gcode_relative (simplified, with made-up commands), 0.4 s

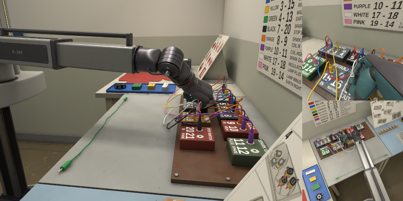R 849 41 56, -15 56 -82, 99 13 -9, 0, tips 18 36 105, 19 56 103, 7 32 72, -8 28 66, -17 31 57. Base. Camera 848 -754 314, -20 93 -30, 98 20 -2

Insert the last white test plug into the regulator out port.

G91 G1 X-0.1 Y0.0 Z-8.5 A0.4 B0.2 C0.0 S0.0
M100 (middle) 0.0 0.9 -1.5
M100 (ring) 0.1 0.9 -0.8
